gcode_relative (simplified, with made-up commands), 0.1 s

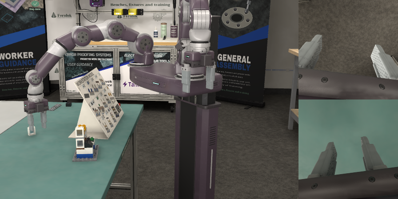R 576 -247 831, 0 0 -100, -99 -12 0, 48. L 219 418 1089, 0 0 -100, -100 2 0, 94. Base. Camera 1057 1347 1360, -55 -80 -25, -83 56 0

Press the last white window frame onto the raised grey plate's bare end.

T1 G91 G1 X0.0 Y-0.5 Z-0.2
T2 G91 G1 X0.0 Y-0.7 Z0.3
M100 (base) 0.0 -24.0 -0.1
